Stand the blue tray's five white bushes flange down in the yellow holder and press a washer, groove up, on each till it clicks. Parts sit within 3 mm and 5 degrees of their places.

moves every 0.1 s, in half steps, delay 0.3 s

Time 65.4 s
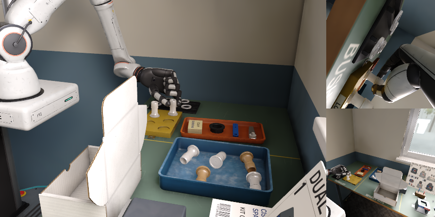C521 R510608536532521407593514535008t523545677i522585678m509563592r486560582l469559574e428490555

Rt500506498i501494498m500501499l500500499
Rt500502500i500498500m500500499r500500499
Rt500499500i500501500m500499500l500500501
Rt501498500i500501500l500500501
Rt501498500i500502500m500500501
Rt501497500i500502500
Rt499495500i499507500m500500502r500499502l501499501
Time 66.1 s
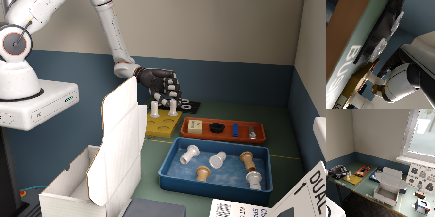C521 R510609536532521407593514535010t522543677i522587678m510562591r486560581l469559574e428490555

Rt499493500i499509500m500500503l501498504
Rt499495500m500496506r500496505l501499504
Rm500496507r500498508
Rm499498506l501498504
Rr500501505l501498504
R501494494503500500500m500501503r500500503l501498504
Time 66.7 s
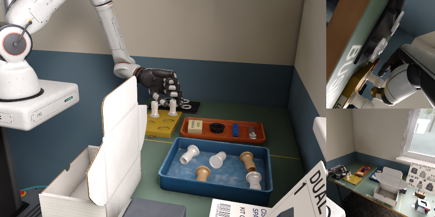C521 R510609536532521407593514535021t522537677i521595678m510562594r486559583l469557577e428490555

R510474480506508501500r500500503l500500503
R524454459508518501500m500501502
R540462431515528503500m499501502
R550482405520536502500m499501502l501500501
R554494391521538501500m500501502
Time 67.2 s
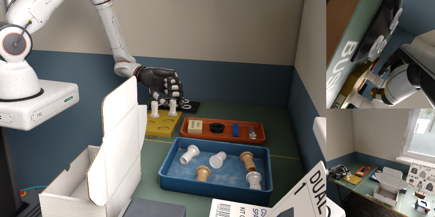C521 R511607534530522407593514533022t522535677i521598678m509559602r486557593l470555583e428488553

R552496388523536500500m500502502
R548496386524534499500
R546496387525532496500
R545498386523530494500
R543498383524530491500
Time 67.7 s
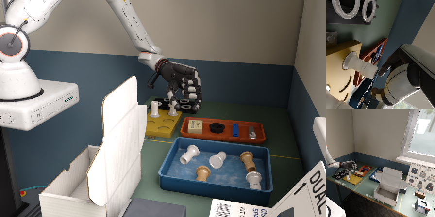C521 R521602513502537407599513507023t522535677i521598678m509560604r486557594l470555584e435485537

R540500382523528490500
R538500384523526487500
R534502382522526486500
R531504384519524485500
R525508402516518488500
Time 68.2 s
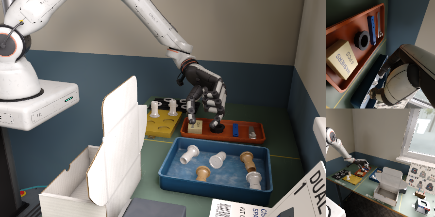C521 R534603479475559423597511477023t522535677i521598678m509562605r486557594l470555585e442487520

R517510428511512489500
R509506463
R501502489
hold
hold
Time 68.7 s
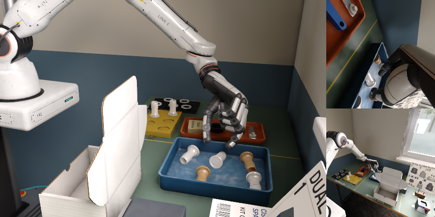C521 R542606453468574441591507459023t522535677i521598678m509562605r486557594l470555585e446492505

hold
hold
hold
R497498502
hold
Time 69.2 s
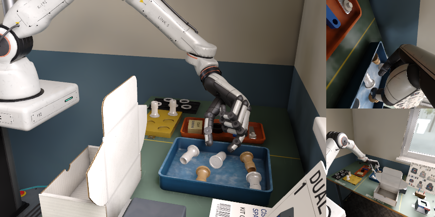C521 R542607452469574440591505459023t522535677i521598678m509562605r486557594l470555585e446492505

R497498500
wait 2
R496524498
R494548499502502499500
R494552499
R498534497
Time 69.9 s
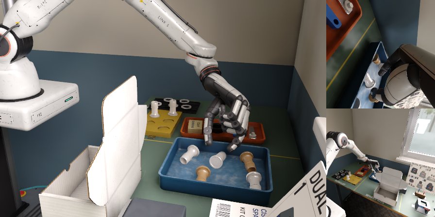C521 R542607452469574440591505459023t522535677i521598678m509562605r486557594l470555585e446492505

R499516498
R497504500
hold
hold
hold
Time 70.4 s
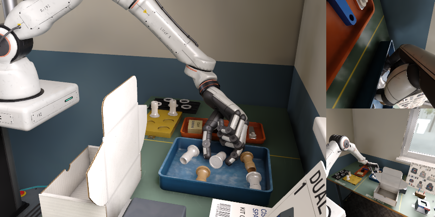C521 R541617452468574441591505458023t522535677i521598678m509562605r486557594l470555585e450497504

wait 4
R499498498t499505500i500493500
R499500498
Rt500505500i500493500
Rt500505500i500493500
Rt500505500i500493500
Rt500504500i501493500
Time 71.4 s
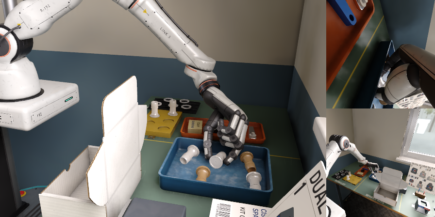C521 R541617452468574441591505458016t521539677i522592679m509562605r486557594l470555585e450497504

Rt500501500i501496499
Rt500506498i501493497m500500498r500500498l500501499
Rt501511497i501489496m500499495r500500496l501500496
R494494499501498502500t502514496i502488496r500500496l501501496
R482470504509490505500m500500495r500500496l501501496
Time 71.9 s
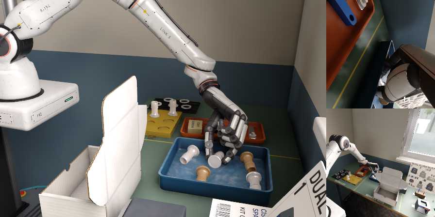C521 R541617452468574441591505458010t521542677i522585679m509562606r486557594l470555585e450497504

R469446509522482508500m500500495r500500496l501501496
R460442516530480512500i502487496r500500496
R455456520531482514500m500500496r499501496l500501497
R459466522530484512500m500500496r499501496l500501497
R463472524530488509500
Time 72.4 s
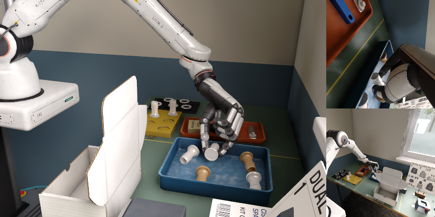C521 R538612453470577444593511465008t521544676i523585678m509562599r486557588l470556579e444490503

R464476528530490509500m500500496r500501496l500501497
R464478528530492509500
R465480530531494507500m500501497r500502498l500501498
R463484531532494508500
R460486536535494508500m500502498r499502499l500501499
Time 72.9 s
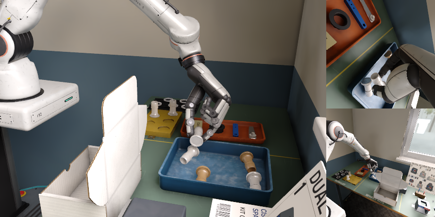C521 R527603461468587463595529486008t521544676i523585678m509562592r486558582l469558574e432477500

R461486541538496506500
R456490545541498504500
R455494546544500504500
R455496550547500501500
R455498553550502499500
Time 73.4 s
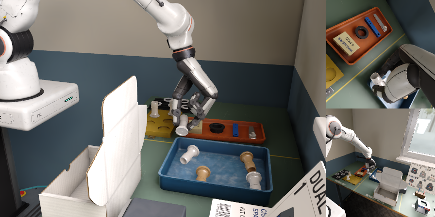C521 R517599472464593487593536501009t521544676i523585678m509564589r485560580l469560572e424472497

R452502553552504495500
R452506553552506492500
R457510552551506490500t503513497r500501499
R458512551551506488500
R459514548549508485500
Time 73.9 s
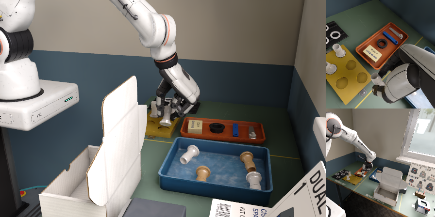C521 R506599486465591522593533514009t521544676i523585678m509564589r485560580l469560572e419470492

R462516545545508483500
R465520543544508481500
R465524540544508481500
R469528532539508482500
R474530525533508484500
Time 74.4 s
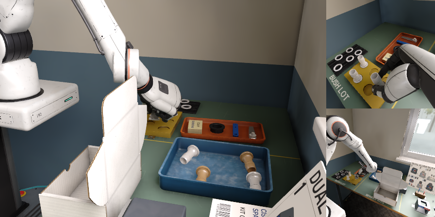C521 R494603503479575563598511519009t522544676i523585678m509564589r486561579l469560572e419472485

R484520515520506490500
R494506505508502497500
hold
hold
hold
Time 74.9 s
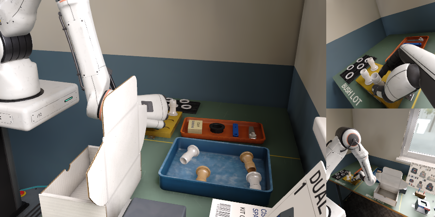C521 R489608511492557582599493514009t522544676i523585678m509564589r486561579l469560572e427483474

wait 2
R497500502
hold
Rt503513497i501488497
R500498500
hold
R500500500500500503500
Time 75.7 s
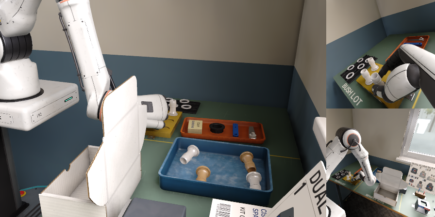C521 R489608511492557582599493515009t522544676i523585678m509564589r486561579l469560572e427483474

R501504502496500508500
R501508502495500509500
R500510503
R498510501498500501500t501511497i502486496
R498510501
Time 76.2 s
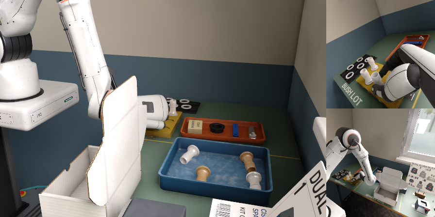C521 R489609511490557581599496515009t523545676i522586679m509564589r486561579l469560572e427483474

R497506500
hold
hold
R497502502
hold
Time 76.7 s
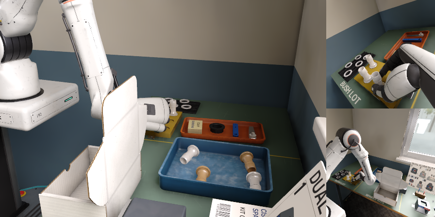C521 R489611511489558581599499515008t524545676i522586679m509564589r486561579l469560572e429484474

R497498502t499510497
R496490501
R496484501498500494500
R496482501495500481500
R496486501495500481500
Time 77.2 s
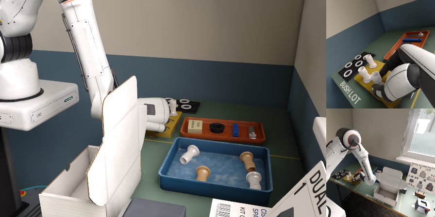C521 R489611511489558581599499515008t524545676i522586679m509564589r486561579l469560572e428484474

R496494501499500488500
R497498500
hold
hold
R500502500502500506500
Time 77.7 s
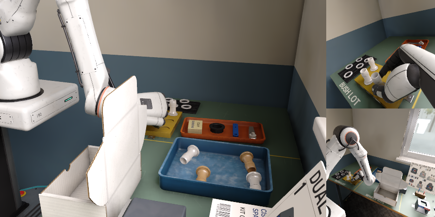C521 R489608511495562579598489515009t522544676i522585679m509564589r486561579l469560572e426481475

R503506500504500512500
R501510502503500510500
R498512501
R497510500
R499508498
